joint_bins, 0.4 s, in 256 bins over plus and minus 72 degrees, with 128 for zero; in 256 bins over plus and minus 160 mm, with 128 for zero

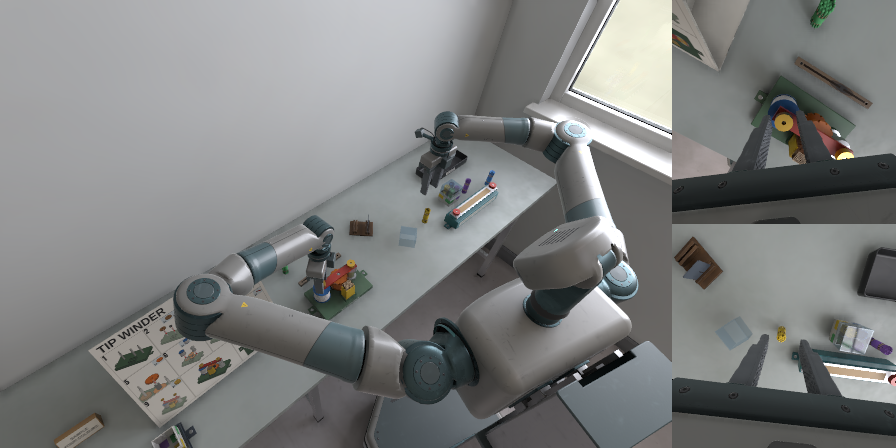R joints 101 36 -97 95 -81 89 -138, 641 -197 173, 0 0 -100, 27 -96 0, 48. L joints 115 56 -123 129 -86 73 125, 469 295 105, 0 0 -100, 84 -55 0, 39. Torso joints 651. Base. Camera -64 467 1077, 58 -25 -77, -40 -92 -1

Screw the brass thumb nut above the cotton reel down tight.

128 128 128 128 128 128 128 96 129 128 127 128 128 128 148 34 128 128 128 128
